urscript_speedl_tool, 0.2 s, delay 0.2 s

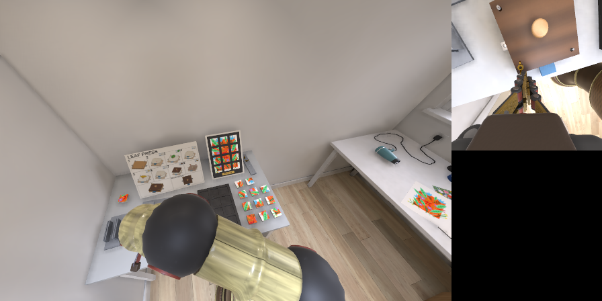R -320 852 147, -1 100 1, 100 1 -4, 0. Base. Camera 925, 0 73 69, 100 0 0

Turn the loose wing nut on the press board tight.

speedl(in_tool([0.147, -0.024, 0.004, 0.00, 0.00, 0.00]), a=5)
rq_move(255)
set_base([0.000, 0.000, 0.00])
